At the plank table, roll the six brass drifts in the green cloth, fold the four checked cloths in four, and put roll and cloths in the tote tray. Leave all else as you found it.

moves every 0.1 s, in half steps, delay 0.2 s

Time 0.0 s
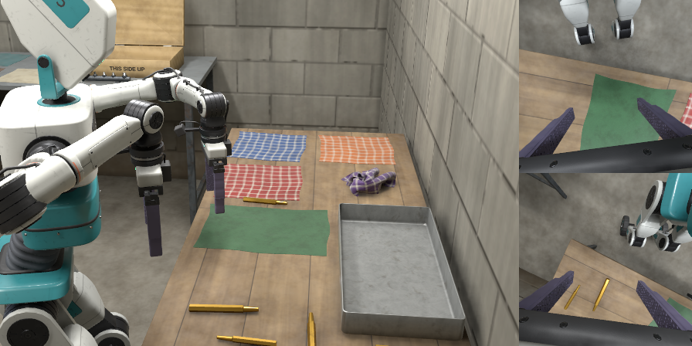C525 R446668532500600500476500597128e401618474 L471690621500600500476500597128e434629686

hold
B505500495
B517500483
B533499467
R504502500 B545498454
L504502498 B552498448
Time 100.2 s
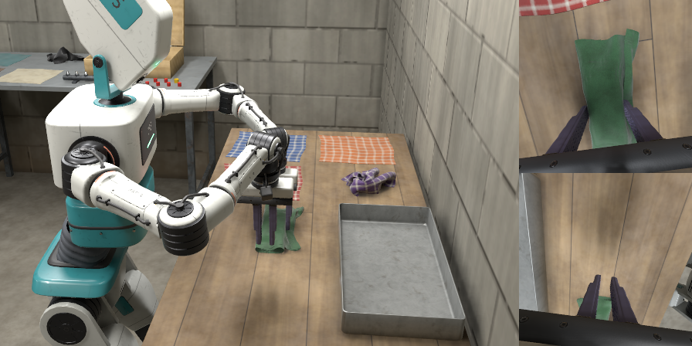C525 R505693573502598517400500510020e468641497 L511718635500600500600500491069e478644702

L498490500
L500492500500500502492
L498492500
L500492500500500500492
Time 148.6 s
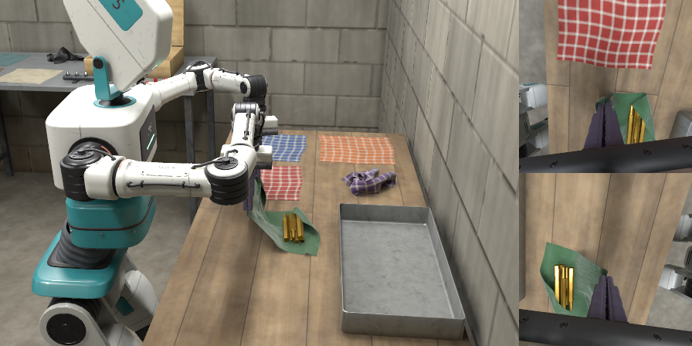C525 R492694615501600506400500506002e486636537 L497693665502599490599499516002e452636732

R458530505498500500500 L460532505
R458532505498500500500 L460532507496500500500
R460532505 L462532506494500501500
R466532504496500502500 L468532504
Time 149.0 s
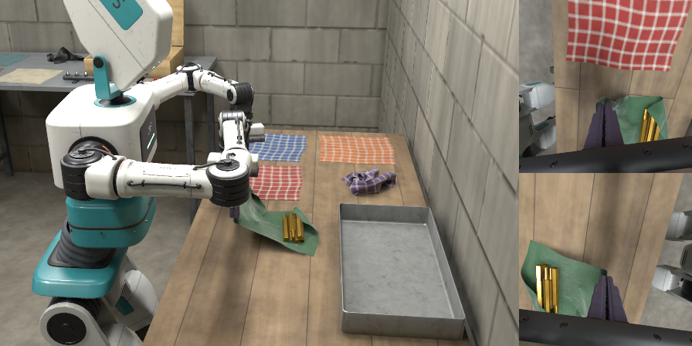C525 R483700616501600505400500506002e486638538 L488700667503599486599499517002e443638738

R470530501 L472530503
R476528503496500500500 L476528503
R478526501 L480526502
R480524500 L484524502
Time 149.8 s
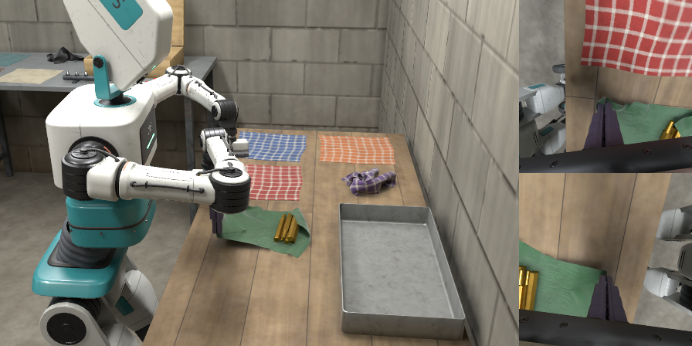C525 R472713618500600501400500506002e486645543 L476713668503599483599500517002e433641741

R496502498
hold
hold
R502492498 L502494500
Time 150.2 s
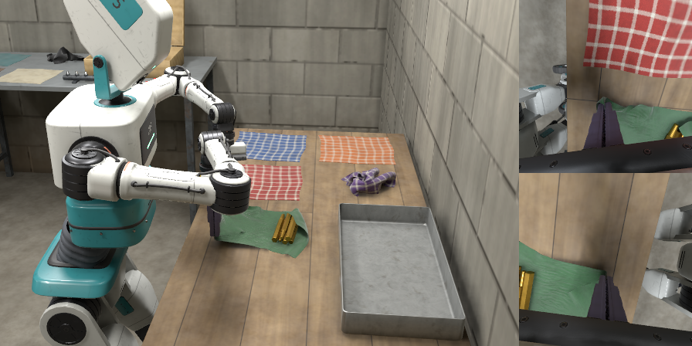C525 R471715618500600500400500506002e486646544 L475715668503599483599500517002e432642742

R506484499 L504488500
R508478499 L506484499
R508474499 L506482499
R508470499 L506480499
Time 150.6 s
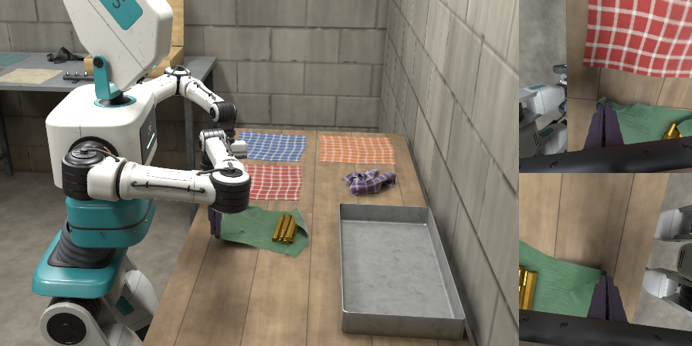C525 R471713618500600500400500506002e486645544 L476713668503599483599500517002e432641742

R510470499 L506480499
R512470501 L506480499
R512470501 L504482500
R510472501 L502488500
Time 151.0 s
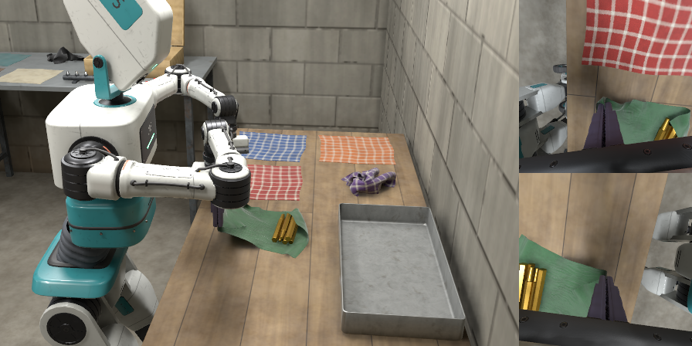C525 R473706618500600500400500506002e486642544 L477709668503599483599500517002e433640741

R510474501 L504490502
R508478501 L504492502
R508480501 L502494500
R508482501 L500494500
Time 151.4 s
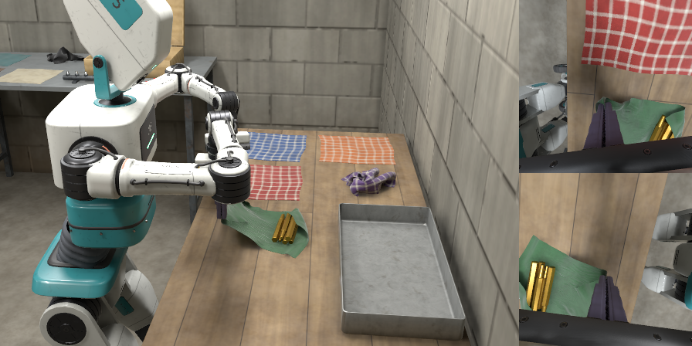C525 R476701618500600500400500506002e486639544 L478706668503599483599500517002e434640741

R508484499 L500494500
R504490500
hold
hold
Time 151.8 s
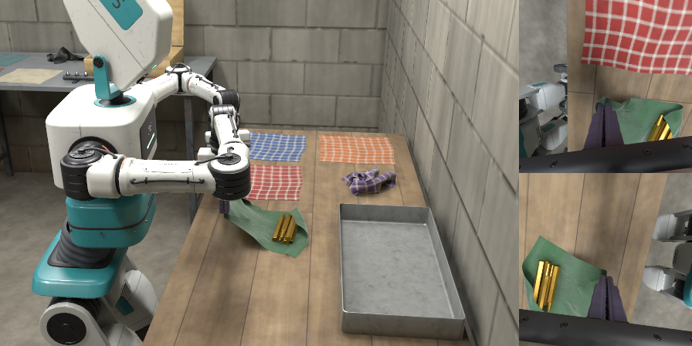C525 R478697618500600500400500506002e486637544 L478704668503599483599500517002e434639741

hold
R496508498500500498500 L498504500
R492516497500500496500 L496510500
R490522497499500494500 L494512501
R490526497499500494500 L494512501
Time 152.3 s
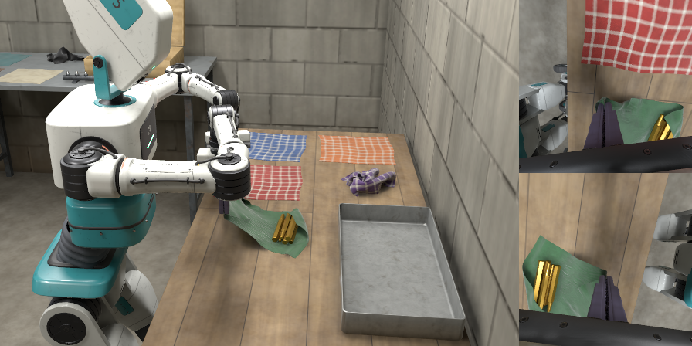C525 R477698618501600500400501506002e486637544 L478705668503599483599500517002e434640741

R488532497499500492500 L496514500
R488536497499500492500 L496516500
R488536497499500492500 L494518501
R490536497499500490500 L494520501
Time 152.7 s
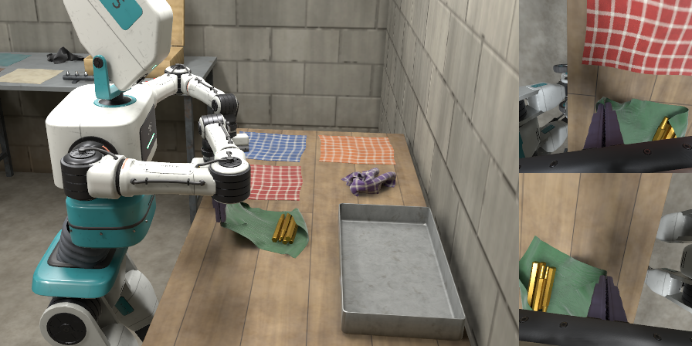C525 R475705618507600500400507506002e486639544 L477708668503599483599500517002e433640741

R492534497499500490500 L496518500
R492530499499500490500 L496516500
R494526499499500492500 L496514500
R496524498499500492500e499500512 L496514500
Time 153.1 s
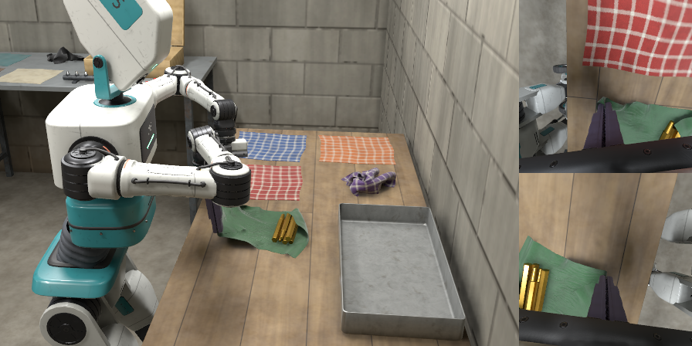C525 R473712617514599499401514505002e486642546 L476712668503599483599500517002e432641742

R496522498499500494500 L498512500
R496518498499500494500 L498510500
R498512498 L498506500
hold
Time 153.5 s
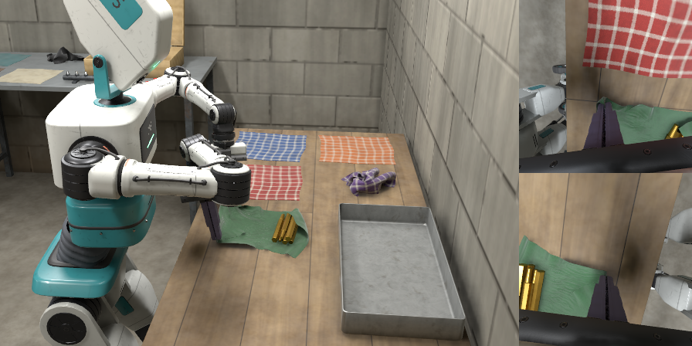C525 R472718617520598499402520505002e486643548 L475715668503599483599500517002e432642742

hold
hold
R500500500500500500533
hold
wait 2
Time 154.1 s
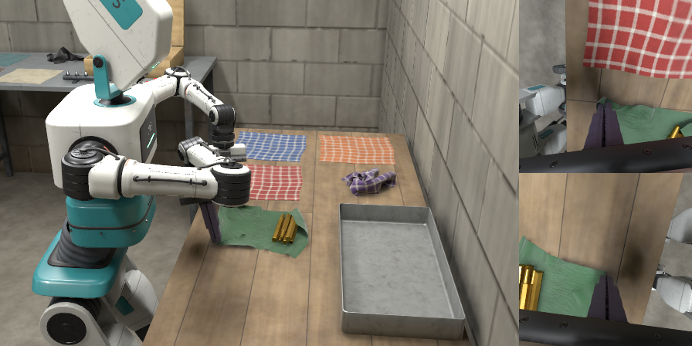C525 R472719617521598499402521505002e486644549 L475716668503599483599500517002e432642742

R500498500
hold
hold
R500500500
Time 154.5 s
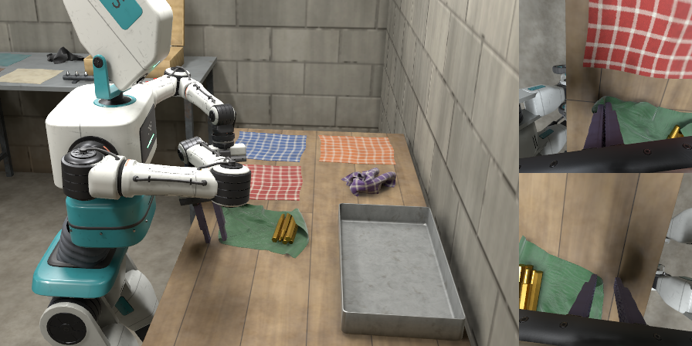C525 R472719617521598499402521505035e486644549 L475716668503599483599500517002e432642742

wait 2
R498486498500502502500
R498468496500504504500
R504450496501504508500
R513440492501506510500
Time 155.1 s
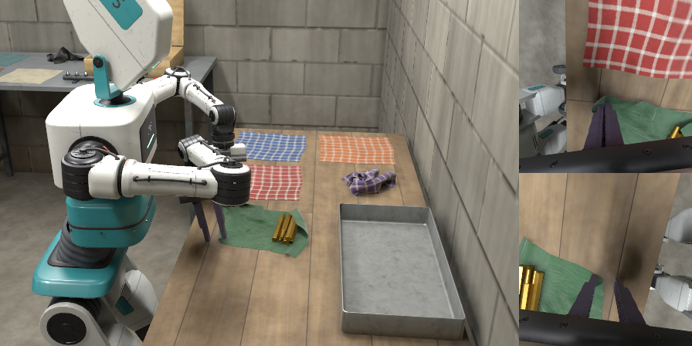C525 R471716617520598499402520506035e486644549 L475716668503599483599500517002e432642742

R541450487501512510500
R567470484501518510500
R583486482501520508500
R587492484503520506500
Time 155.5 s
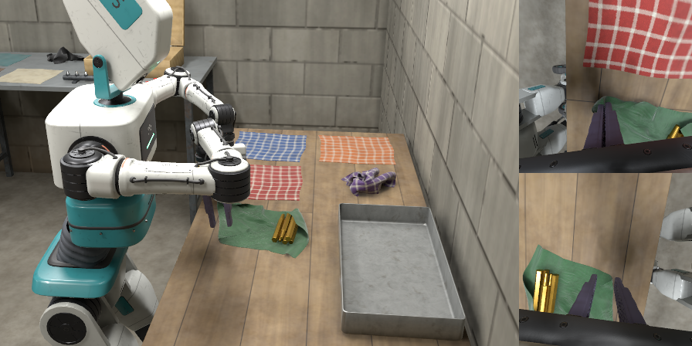C525 R478705615513599499402513514035e486639543 L475716668503599483599500517002e432642742

R587496484503518506500
R588496482501518506500
R589496484501518506500
R587496484503518506500
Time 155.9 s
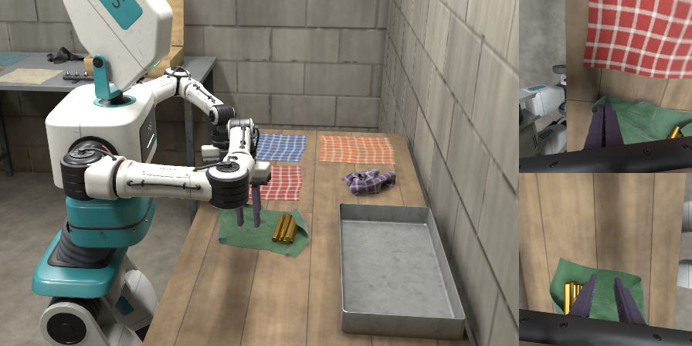C525 R497703611506600499404506528035e486639537 L475716668503599483599500517002e432642742

R581500485502518504500e500494504
R575504487502518504500
R559514491500512502500
R540524493500506500500
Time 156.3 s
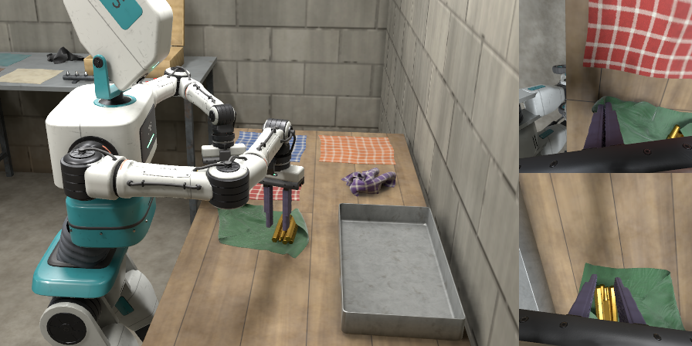C525 R513703607501600500408501540035e486639538 L475716668503599483599500517002e432642742

R520530496
R506530499500502498500
R500518500
hold
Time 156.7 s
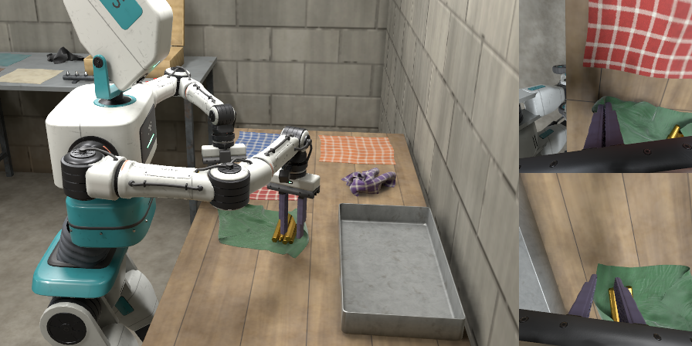C525 R523707606500600500411500545035e486641540 L475716668503599483599500517002e432642742

R500500500
hold
R500502500
R500514500
R500528498
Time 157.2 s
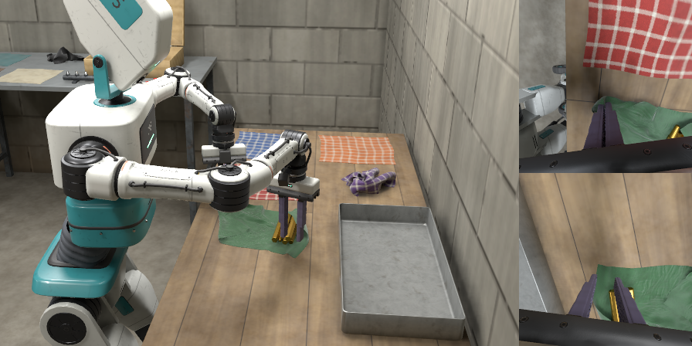C525 R523710606500600500411500546035e486642540 L475716668503599483599500517002e432642742

R500532498
R500532498
R498530498
R500526498
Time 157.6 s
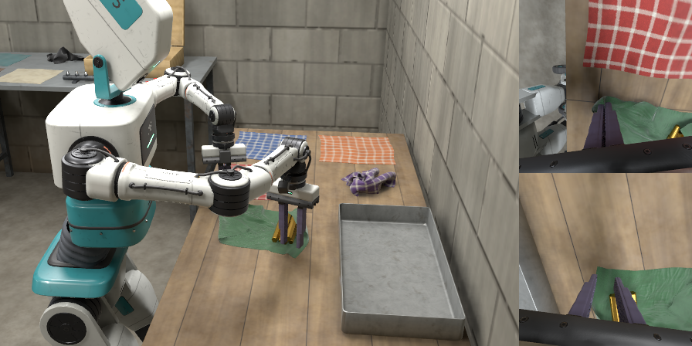C525 R523715605500600500411500546035e486645540 L475716668503599483599500517002e432642742

R500520498
R500514498
hold
hold
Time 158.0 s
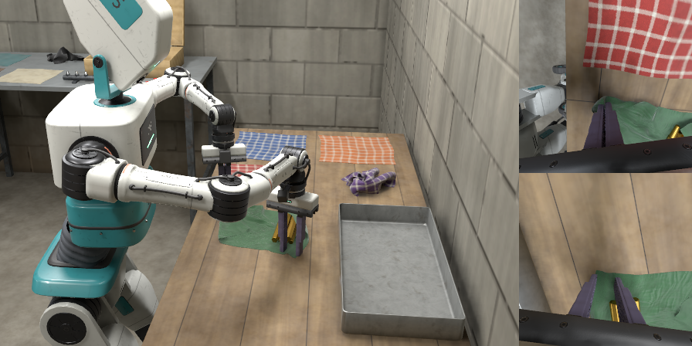C525 R523721605500600500411500546035e485648540 L475716668503599483599500517002e432642742

R500504500500500500497
R500504500500500500508
R498504500
hold
R500504500500500500497
hold
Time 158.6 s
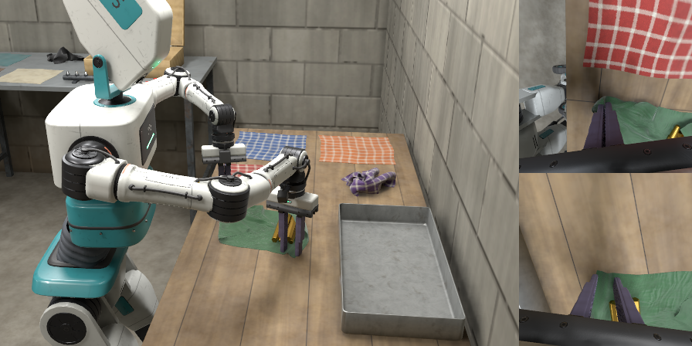C525 R522721605500600500411500546032e485648540 L475716668503599483599500517002e432642742

hold
R498504500500500500508
hold
R500504500500500500497
hold
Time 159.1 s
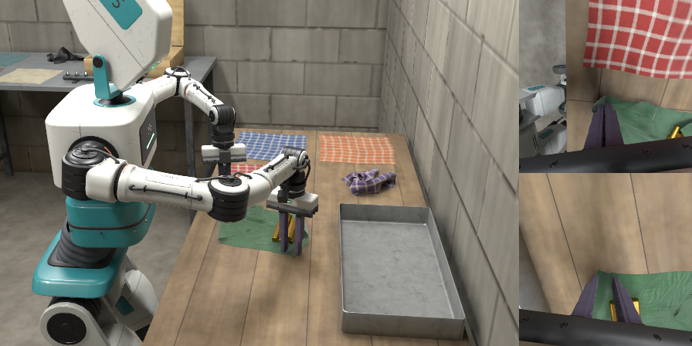C525 R522721605500600500411500546029e485648540 L475716668503599483599500517002e432642742

hold
hold
R500504500500500500497
hold
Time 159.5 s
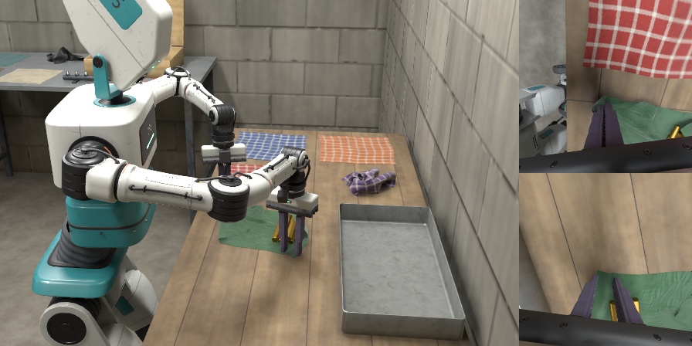C525 R522721605500600500411500546026e485648540 L475716668503599483599500517002e432642742

R500504500500500500497
hold
R500504498500500500497
hold
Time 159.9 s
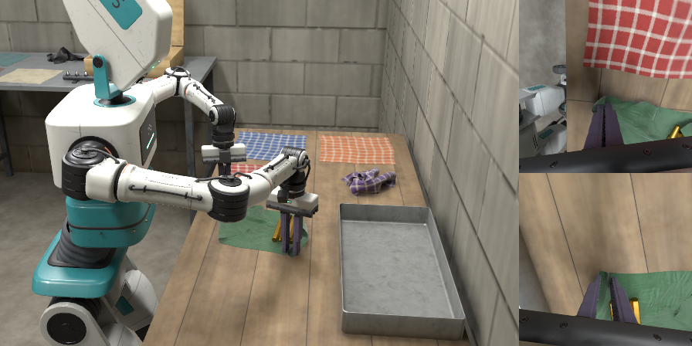C525 R522721605500600500411500546020e485648540 L475716668503599483599500517002e432642742

R500504500500500500497
hold
R500504500500500500497
hold
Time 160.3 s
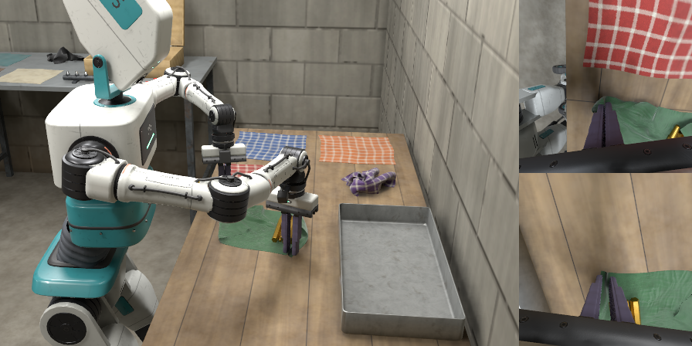C525 R522721605500600500411500546014e485648540 L475716668503599483599500517002e432642742

R500504498500500500497
hold
R500504498500500500497
hold
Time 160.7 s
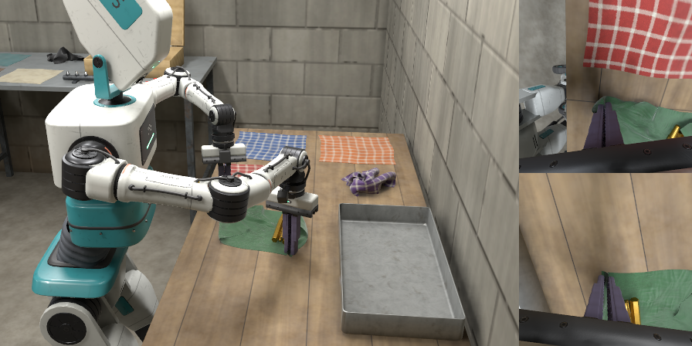C525 R522721605500600500411500546008e485648540 L475716668503599483599500517002e432642742

hold
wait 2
R500504500498500500496
hold
R498504500
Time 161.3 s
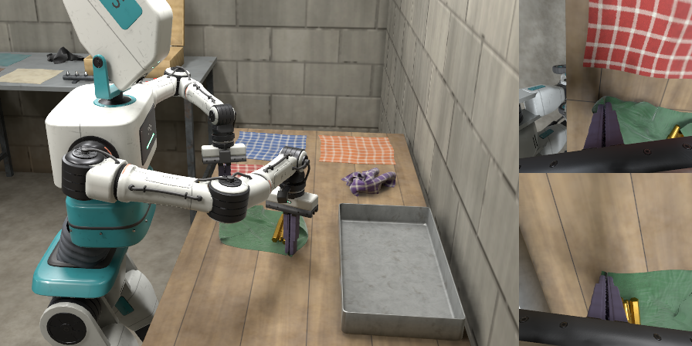C525 R522721605500600500411500546002e485648540 L475716668503599483599500517002e432642742

R498504500500500500508
hold
R498504500
hold
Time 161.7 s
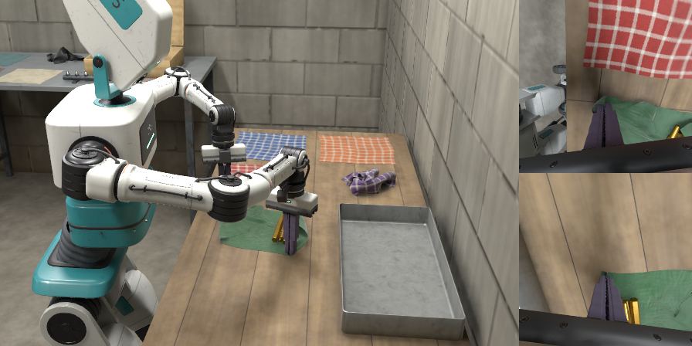C525 R522721605500600500411501546002e485648540 L475716668503599483599500517002e432642742

hold
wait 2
R498502500500500502504
hold
R498502500
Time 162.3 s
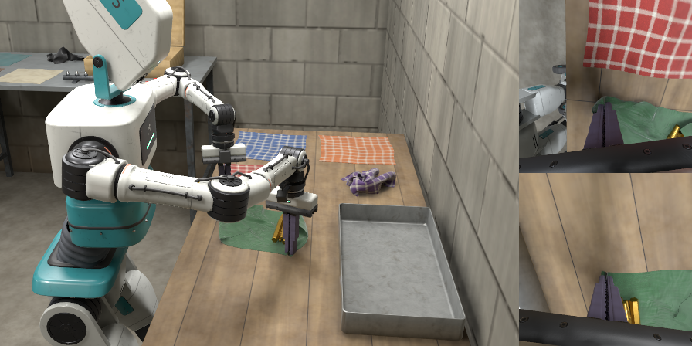C525 R522721605500600500411500546002e485648540 L475716668503599483599500517002e432642742

hold
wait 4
R504496498
R510492497
R516490496
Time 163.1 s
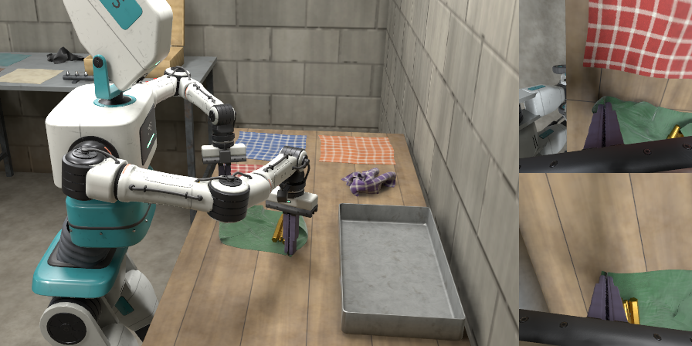C525 R522721605500600500411500545002e485648540 L475716668503599483599500517002e432642742

R516492498
R518494498500496498500e503486508
R520496498500490498500e500488504
R520496498500486500500
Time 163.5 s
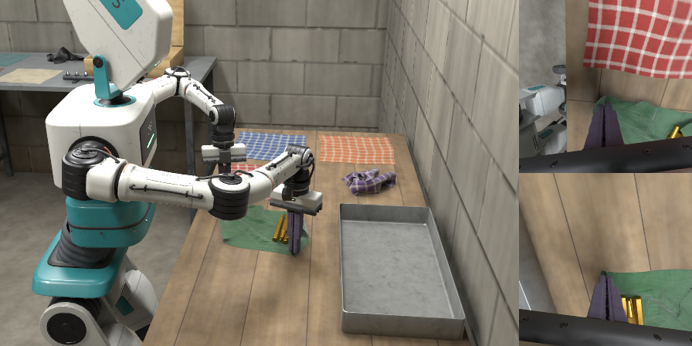C525 R525719605499600500411499545002e486648541 L475716668503599483599500517002e432642742

R520498498500486500500
R522498499500486498500
R522498499500486498500
R520498498500486500500
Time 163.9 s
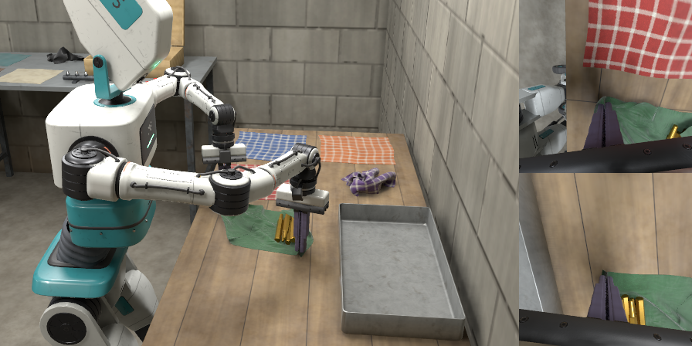C525 R529718604500600500407500536002e486646543 L475716668503599483599500517002e432642742

R520500498500488500500
R518500500500488498500
R518498500500488498500
R518498500500490498500
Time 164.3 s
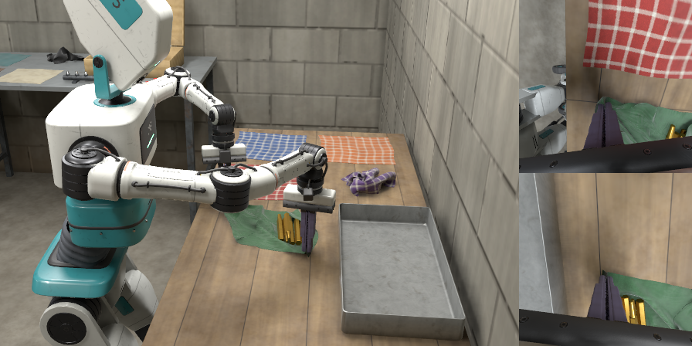C525 R533718604499600500403499526002e486646546 L475716668503599483599500517002e432642742

R516498498500490498500
R510500499
hold
R502500498
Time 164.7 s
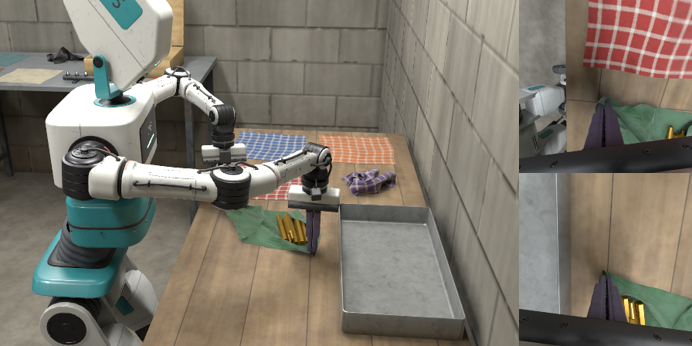C525 R537718604500600500402500518002e486646549 L475716668503599483599500517002e432642742

hold
L500502500
L502508502
L504512504
L506514503
L506514503
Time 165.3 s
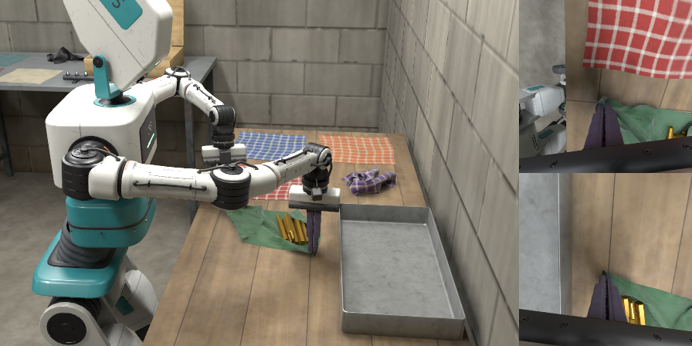C525 R537718604500600500402500518002e486646549 L475716668503599483599500517002e432642742

hold
hold
L500502500
hold
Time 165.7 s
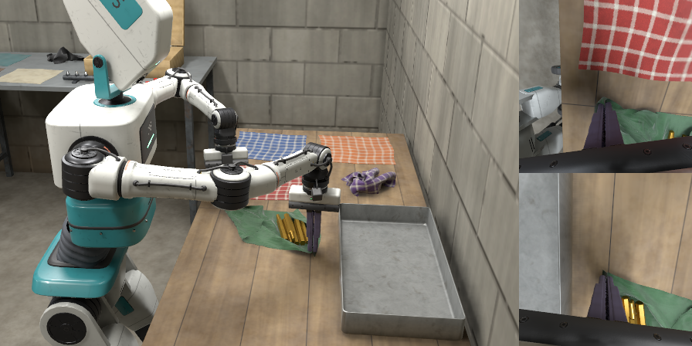C525 R537718604500600500402500518002e486646549 L476719669503599483599500517002e432643742

hold
L500502500500500500533
hold
hold
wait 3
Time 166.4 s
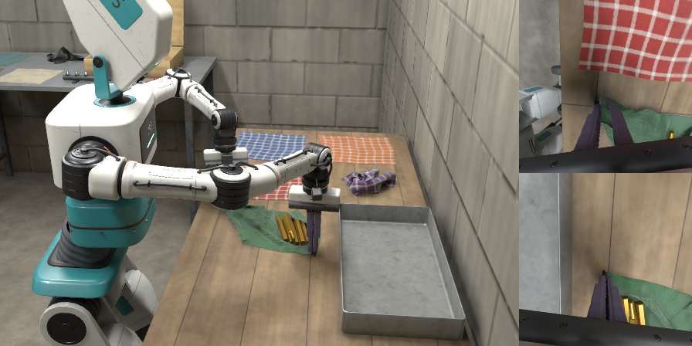C525 R537718604500600500402500518002e486646549 L476719669503599483599500517029e432643742

hold
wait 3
L500484502500502500500
L500466504500504500500
L507448505500506500500
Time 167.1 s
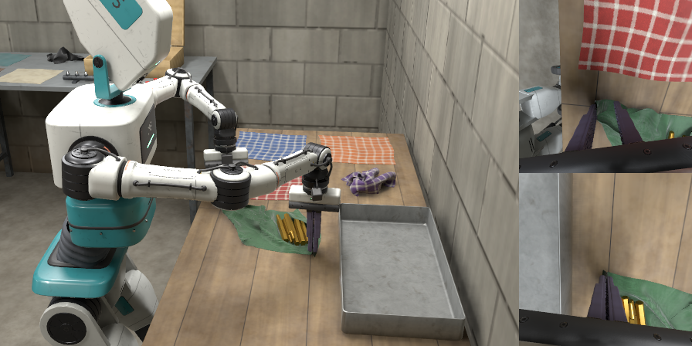C525 R537718604500600500402500518002e486646549 L476719669503599483599500517035e432643742

L517440504498508500500
L544448499498510500500e527484493
L570464492496512500500e552488482
L585480486496512500500
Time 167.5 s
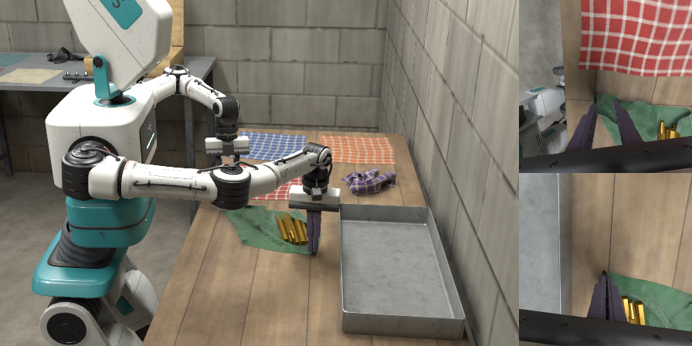C525 R537718604500600500402500518002e486646549 L478709670502598483599500513035e432641742

L589490486496512498500
L589492486496512498500
L589494486496510498500
L585494484496510498500
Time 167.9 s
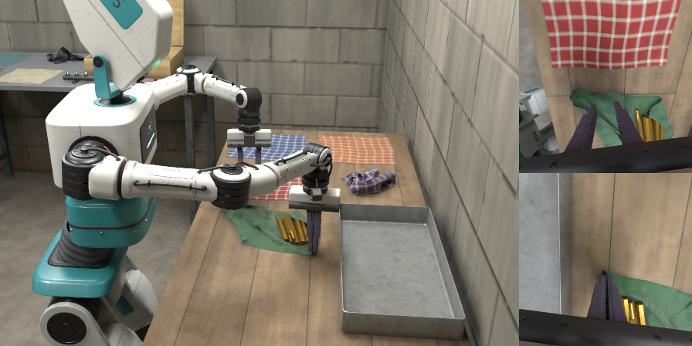C525 R537718604500600500402500518002e486646549 L496703667500598479600501503035e445639737

L579494487496510498500
L567494490496508498500e542494467
L555496492498506498500
L543496493498504498500
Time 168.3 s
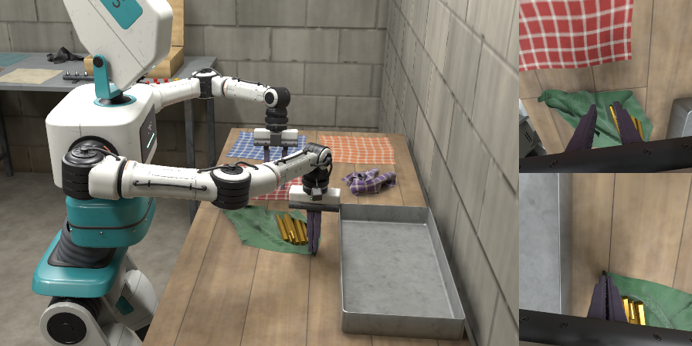C525 R537718604500600500402500518002e486646549 L514702664498597476600501495035e458641728

R502498500 L532498494498502498500
L518500498
hold
hold
